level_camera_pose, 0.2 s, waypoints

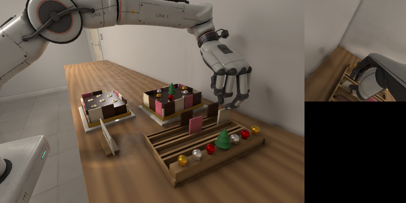R 231 216 452, 0 100 -1, 41 -1 -91, 19, tips 21 47 177, 34 86 178, 9 87 178, -14 57 94, -30 55 85. Camera 1121, -3 41 91, 100 6 0
R558554363500600499541499409019t500500500i500500500m500500500r500500500l500500500

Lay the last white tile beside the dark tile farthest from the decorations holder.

R557557363500600499541500409010t500505500i499495500m500495500l500500499
